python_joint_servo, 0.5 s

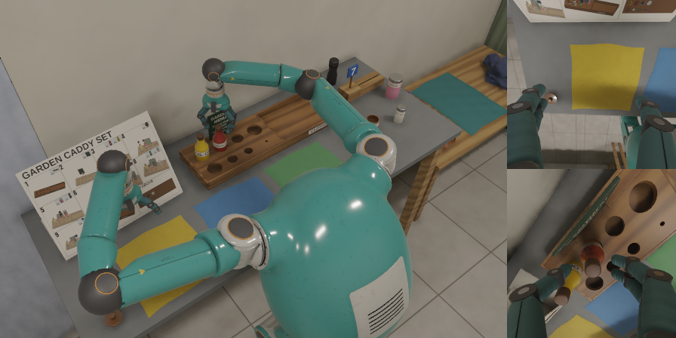R joints 114 36 -69 67 -88 98 10, 586 -35 959, 0 0 -100, -70 -72 0, 58, tips 0 -38 145, 12 36 146, -12 37 146. L joints 118 118 -77 126 -66 96 -54, 341 393 1024, 1 0 -100, 0 -100 0, 126, tips 0 75 145, 12 -74 147, -12 -74 147. Torso joints 411. Base. Camera -460 566 2074, 54 -39 -74, -59 -81 0
right.servo_j([1.996, 0.620, -1.196, 1.161, -1.529, 1.709, 0.183])
right.gripper.move(0.058)
right.move_thumb(0.000, -0.038, 0.145)
right.move_index(0.012, 0.036, 0.146)
right.move_middle(-0.012, 0.037, 0.146)
left.servo_j([2.057, 2.053, -1.337, 2.195, -1.157, 1.681, -0.944])
left.gripper.move(0.126)
left.move_thumb(0.000, 0.075, 0.145)
left.move_index(0.012, -0.074, 0.147)
left.move_middle(-0.012, -0.074, 0.147)
torso.move(0.411)
base.move(0.000, 0.000, 0.000)

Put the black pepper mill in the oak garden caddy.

right.servo_j([2.045, 0.657, -1.172, 1.156, -1.496, 1.769, 0.161])
right.move_index(0.012, 0.037, 0.146)
left.servo_j([2.058, 2.052, -1.336, 2.196, -1.157, 1.682, -0.942])
